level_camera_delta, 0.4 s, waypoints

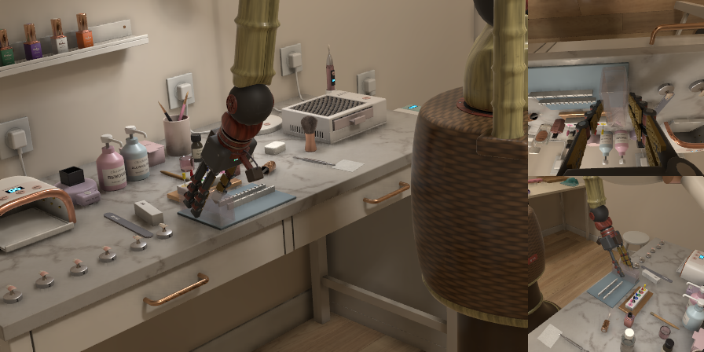R -164 632 1650, -39 81 43, -74 1 -68, 50. Camera 676, -3 34 94, 100 7 0

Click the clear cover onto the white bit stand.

R500500500500500500482
